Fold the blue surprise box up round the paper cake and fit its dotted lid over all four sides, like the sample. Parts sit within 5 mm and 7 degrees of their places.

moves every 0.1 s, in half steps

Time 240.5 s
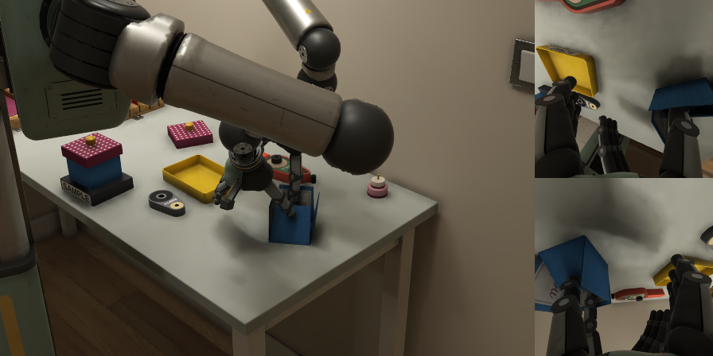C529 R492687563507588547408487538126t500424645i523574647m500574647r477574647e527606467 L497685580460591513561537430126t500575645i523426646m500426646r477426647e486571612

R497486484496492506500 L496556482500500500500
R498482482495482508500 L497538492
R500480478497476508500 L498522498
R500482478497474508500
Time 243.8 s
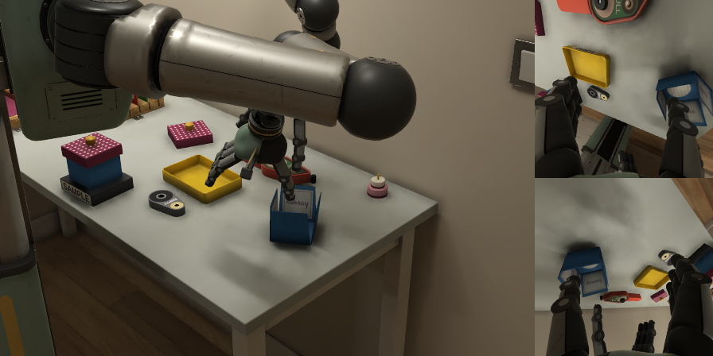C529 R492667545482591536404475514126t500426646i523572647m500572647r477572647e530587453 L501666585462592511565536433126t500574645i523428647m500428647r477428647e482554616

R547496486505476492500t500510500i500490500m500490500r500490500 L547510508505478486500t500490500i500510500m500510500r500510500
R554498482505470490500t500510499i500489500m500489500r500490499 L555512509507472485500t500489500i500511500m500511500r500510500
R560498479507468489500t500509499i500489499m500489499r500490499e493478465 L557514509507470485500t500491500i500511500m500511500r500510500
R558496475507468491500t500507499i500489499m500489499r500490499 L555514511505470484500t500493500i500511500m500511500r500511500
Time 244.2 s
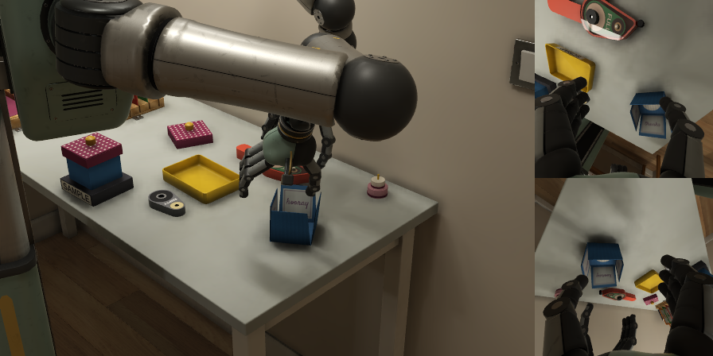C529 R503666542480591536402481495106t500437646i523560647m500560647r477560647e528583446 L512669586468594509579532448106t500563646i523440647m500440647r477439647e483558616

R559496473507468491500t500506500i500489500m500489500r500490500 L557512513506470482500t500494499i500511500m500511500r500511500
R555496473507470489500t500506500i500490500m500490500r500489500 L557512513506470482500t500494499i500511500m500511500r500511500
R557496469509468489500t500507499i500489500m500489500r500488500 L557512511504470482500t500493499i500512500m500512500r500511500
R555496465509468489500t500508499i500488500m500488500r500488500 L557514513503470484500t500492500i500512500m500512500r500511500
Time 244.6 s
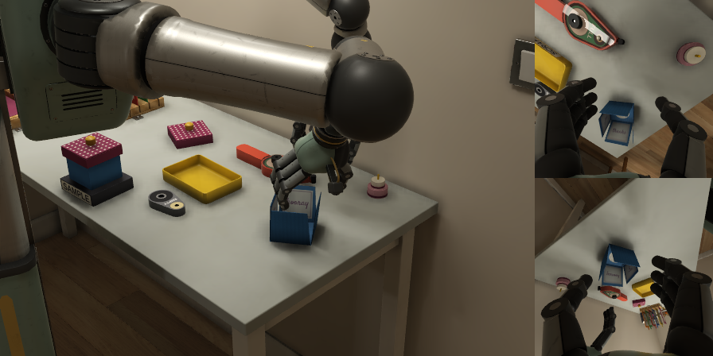C529 R518666534478590537406490467084t500444645i523546646m500546646r477546646e526580438 L527672588480598506594521472083t500556645i523455647m500455647r477454647e484562615

R553498462507470489500t500509499i500488500m500488500r500488500 L555514513501470486500t500491500i500512500m500512500r500511500
R552496460507470491500t500509500i500495500m500495500r500490500 L557512513501468484500t500490500i500510500m500510500r500511500
R543496466507474493500t500510500i500495500m500495500r500495500 L557512515501470484500t500490500i500505500m500505500r500505500
R530498472505480492500t500510500i500496500m500496500r500496500 L555512515499470484500t500490500i500504500m500504500r500505500
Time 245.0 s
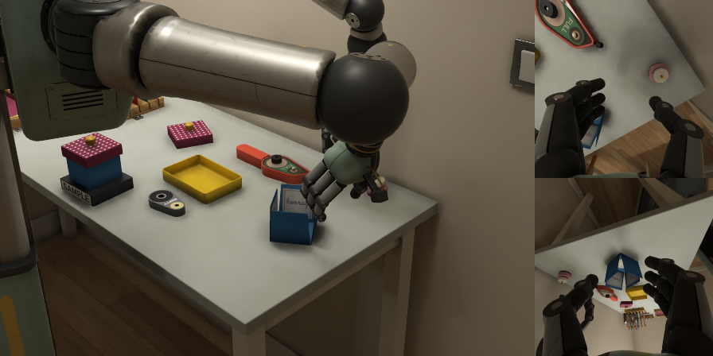C529 R527665526476590537414498450068t500452645i523538646m500538646r477536647e523578433 L539675591488599503599512492065t500547645i523465647m500465647r477464647e486567613

R515498485503488494500t500510500 L555514515499468484500t500490500r500503500
Rt500501500i500499500m500499500r500499500 L555512517497470486500t500490500
Rt500503500i500497500m500497500r500497500 L545510516497474488500t500498500i500503500m500503500r500503500
Ri500499500m500499500r500499500 L535508511499480490500t500499500i500501500m500501500r500501500
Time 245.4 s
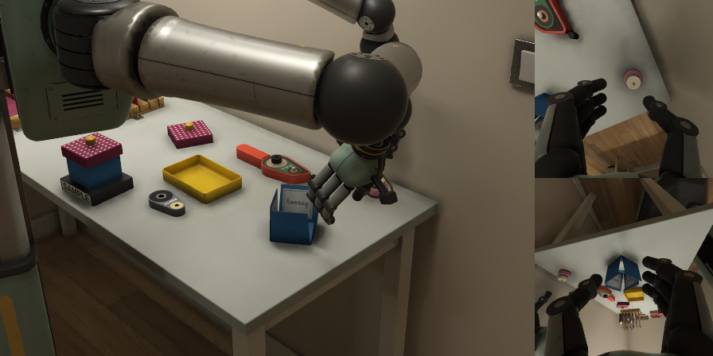C529 R530665524476590537416500445058t500459645i523534647m500534647r477534647e523578432 L553679594498600500599502517053t500538645i523467647m500467647r477467647e487573611

Rt500505500 L518502506499490494500t500498500
Rt500501500 Lt500497500i500501500m500501500r500501500
Rt500504500i500498500m500498500r500498500 L496498502t500493499i500503499m500503499r500503499
Rt500501500i500500501m500500501r500501500 Lt500498500i500499500m500499500r500500499
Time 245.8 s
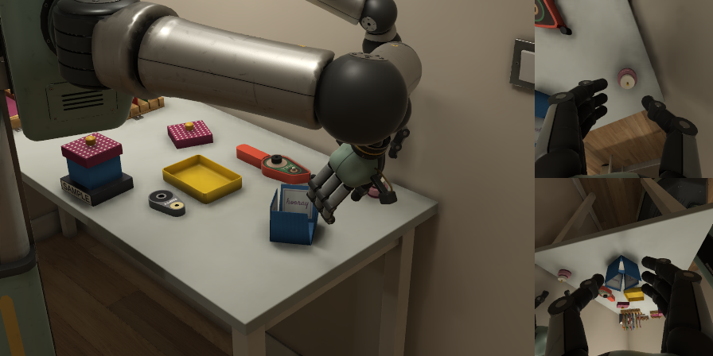C529 R530665524476590537416500445054t500462645i523533647m500533647r477533647e523578432 L554679594500600499598500519048t500535645i523469646m500469646r477468647e487575610

Rt500502500i500499500m500499500r500499500 Lt500499500m500499500r500499500
Rt500502500i500501500m500501500r500501500
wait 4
L496496502
hold
hold
